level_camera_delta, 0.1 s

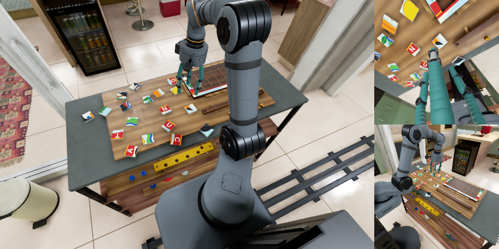R 4 541 566, -11 99 -7, 87 13 47, 71. Base. Camera 720, 0 82 57, 100 0 0

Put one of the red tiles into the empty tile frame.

R446547500498497506500
